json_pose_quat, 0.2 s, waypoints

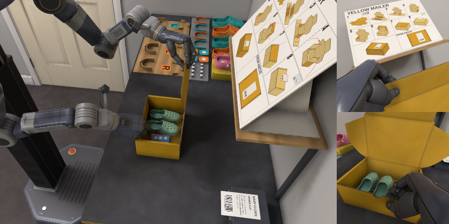R 447 -22 860, 14 53 -84, 99 -5 13, 0, tips 16 37 124, 25 49 124, 4 49 125, -13 50 122, -27 51 110. L 592 84 1082, 45 -45 -77, -87 -3 -49, 0, tips 17 -39 124, 22 -52 126, 4 -51 124, -12 -49 122, -27 -49 109. Base. Camera 631 -633 1618, -9 67 -73, 99 16 2
{"right": {"position": [0.447, -0.022, 0.860], "rotation": [0.144, -0.680, -0.675, -0.245], "gripper": 0.000, "thumb": [0.016, 0.037, 0.124], "index": [0.025, 0.049, 0.124], "middle": [0.004, 0.049, 0.125], "ring": [-0.013, 0.050, 0.122], "little": [-0.027, 0.051, 0.110]}, "left": {"position": [0.592, 0.084, 1.082], "rotation": [0.015, -0.633, 0.696, -0.339], "gripper": 0.000, "thumb": [0.017, -0.039, 0.124], "index": [0.022, -0.052, 0.126], "middle": [0.004, -0.051, 0.124], "ring": [-0.012, -0.049, 0.122], "little": [-0.027, -0.049, 0.109]}, "base": [0.000, 0.000, 0.000]}

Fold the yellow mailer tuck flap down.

{"right": {"position": [0.447, -0.022, 0.859], "rotation": [0.144, -0.683, -0.673, -0.245], "thumb": [0.019, 0.067, 0.109], "index": [0.020, 0.036, 0.117], "middle": [0.005, 0.040, 0.120], "ring": [-0.011, 0.045, 0.119], "little": [-0.026, 0.048, 0.109]}, "left": {"position": [0.590, 0.084, 1.080], "rotation": [0.085, -0.602, 0.692, -0.389], "thumb": [0.020, -0.070, 0.108], "index": [0.019, -0.030, 0.116], "middle": [0.005, -0.045, 0.121], "ring": [-0.012, -0.044, 0.119]}}
